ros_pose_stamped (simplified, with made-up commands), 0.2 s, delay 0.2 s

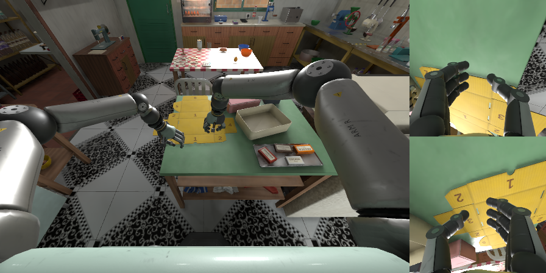R 683 -49 101, 23 7 -97, 12 99 10, 33, tips 0 -26 145, 23 24 146, 0 24 146, -23 24 146. L 607 153 59, 7 -36 -93, 6 93 -35, 34, tips 0 27 145, 23 -25 147, 0 -25 147, -23 -24 146. Base. Head 0 49. Camera 135 1 661, 66 0 -75, 0 -100 0
right_pose: {position: {x: 0.6835, y: -0.0493, z: 0.1008}, orientation: {x: 0.067, y: 0.991, z: 0.042, w: 0.111}}
right_gripper: {position: 0.0326}
right_thumb: {thumb_x: 0.0000, thumb_y: -0.0258, thumb_z: 0.1446}
right_index: {index_x: 0.0230, index_y: 0.0245, index_z: 0.1465}
right_middle: {middle_x: 0.0000, middle_y: 0.0245, middle_z: 0.1465}
right_ring: {ring_x: -0.0230, ring_y: 0.0245, ring_z: 0.1465}
left_pose: {position: {x: 0.6072, y: 0.1532, z: 0.0587}, orientation: {x: 0.023, y: 0.982, z: -0.181, w: 0.037}}
left_gripper: {position: 0.0335}
left_thumb: {thumb_x: 0.0000, thumb_y: 0.0266, thumb_z: 0.1451}
left_index: {index_x: 0.0230, index_y: -0.0246, index_z: 0.1467}
left_middle: {middle_x: 0.0000, middle_y: -0.0246, middle_z: 0.1467}
left_ring: {ring_x: -0.0230, ring_y: -0.0241, ring_z: 0.1462}
base: {forward: 0.0000, left: 0.0000, turn_left: 0.000}
head: {pan: -0.002, tilt: 0.850}

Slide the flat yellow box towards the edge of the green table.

right_pose: {position: {x: 0.6835, y: -0.0497, z: 0.1008}, orientation: {x: 0.067, y: 0.991, z: 0.042, w: 0.111}}
right_gripper: {position: 0.0331}
right_thumb: {thumb_x: 0.0000, thumb_y: -0.0263, thumb_z: 0.1447}
right_index: {index_x: 0.0230, index_y: 0.0248, index_z: 0.1465}
right_middle: {middle_x: 0.0000, middle_y: 0.0248, middle_z: 0.1465}
right_ring: {ring_x: -0.0230, ring_y: 0.0248, ring_z: 0.1465}
left_pose: {position: {x: 0.6461, y: 0.1537, z: 0.0798}, orientation: {x: -0.064, y: 0.991, z: -0.095, w: 0.070}}
left_gripper: {position: 0.0339}
left_thumb: {thumb_x: 0.0000, thumb_y: 0.0262, thumb_z: 0.1450}
left_index: {index_x: 0.0230, index_y: -0.0246, index_z: 0.1459}
left_middle: {middle_x: 0.0000, middle_y: -0.0246, middle_z: 0.1459}
left_ring: {ring_x: -0.0230, ring_y: -0.0247, ring_z: 0.1459}
base: {forward: 0.0000, left: -0.0001, turn_left: 0.000}
head: {pan: 0.000, tilt: 0.849}
